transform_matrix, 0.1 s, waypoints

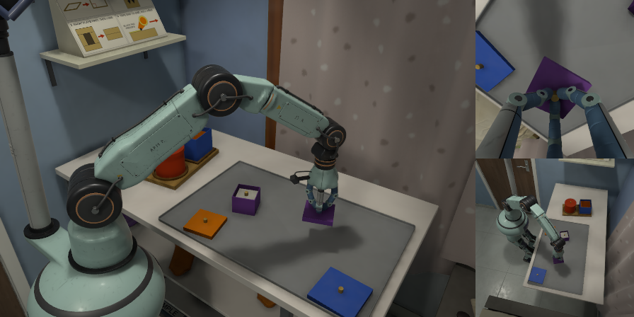R 504 -341 143, -1 -1 -100, 93 36 -1, 8, tips 0 -12 146, 10 6 146, -10 6 146. Base. Camera -376 -715 862, 68 53 -51, 61 -79 -2
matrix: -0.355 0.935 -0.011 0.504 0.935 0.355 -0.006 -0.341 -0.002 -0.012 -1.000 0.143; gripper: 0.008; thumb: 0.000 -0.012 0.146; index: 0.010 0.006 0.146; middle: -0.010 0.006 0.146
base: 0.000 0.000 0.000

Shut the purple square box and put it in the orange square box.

matrix: -0.359 0.933 -0.014 0.505 0.933 0.359 -0.007 -0.340 -0.001 -0.016 -1.000 0.144; gripper: 0.000; thumb: 0.000 0.000 0.140; index: -0.004 -0.002 0.137; middle: 0.004 -0.002 0.137
base: 0.000 0.008 0.000
